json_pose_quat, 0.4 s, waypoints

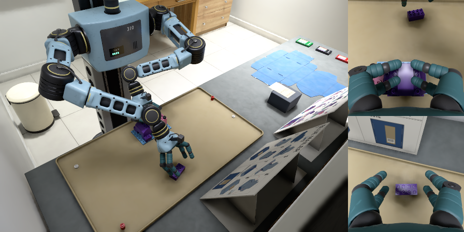R 645 -106 79, 61 17 -78, 26 -97 -1, 77, tips 19 -46 131, 19 47 132, -19 47 131, -19 -47 131. L 412 -72 83, 64 1 -77, 1 -100 0, 14, tips 19 15 109, 19 -15 109, -19 -18 109, -19 18 109. Base. Camera 987 -468 805, -53 48 -70, 64 77 4
{"right": {"position": [0.645, -0.106, 0.079], "rotation": [0.047, -0.935, -0.122, -0.331], "gripper": 0.077, "thumb": [0.019, -0.046, 0.131], "index": [0.019, 0.047, 0.132], "middle": [-0.019, 0.047, 0.131], "ring": [-0.019, -0.047, 0.131]}, "left": {"position": [0.412, -0.072, 0.083], "rotation": [0.003, -0.941, -0.003, -0.339], "gripper": 0.014, "thumb": [0.019, 0.015, 0.109], "index": [0.019, -0.015, 0.109], "middle": [-0.019, -0.018, 0.109], "ring": [-0.019, 0.018, 0.109]}, "base": [0.000, 0.000, 0.000]}

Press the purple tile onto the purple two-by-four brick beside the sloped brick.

{"right": {"position": [0.648, -0.107, 0.045], "rotation": [0.048, -0.935, -0.122, -0.330], "gripper": 0.078, "thumb": [0.019, -0.047, 0.131]}, "left": {"position": [0.412, -0.072, 0.084], "rotation": [0.005, -0.939, -0.002, -0.344], "gripper": 0.035, "thumb": [0.019, 0.026, 0.110], "index": [0.019, -0.026, 0.110], "middle": [-0.019, -0.005, 0.095], "ring": [-0.019, 0.004, 0.095]}}
